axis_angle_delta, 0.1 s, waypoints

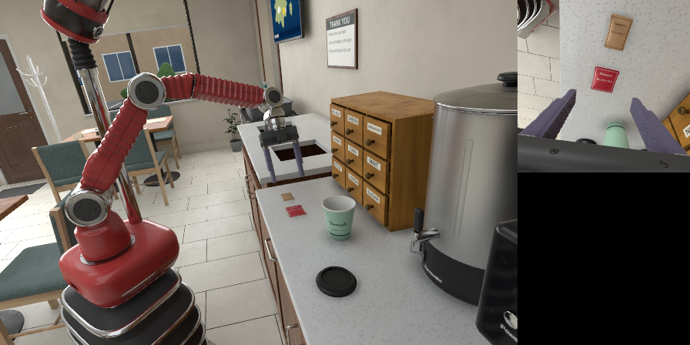R 483 456 987, 33 -27 -90, 64 76 1, 90. Camera 1002 -339 1392, -58 72 -37, 80 58 -13

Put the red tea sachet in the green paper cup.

position: 1.2 -0.3 -6.5; rotation: 0.21 0.56 -0.80 5.1
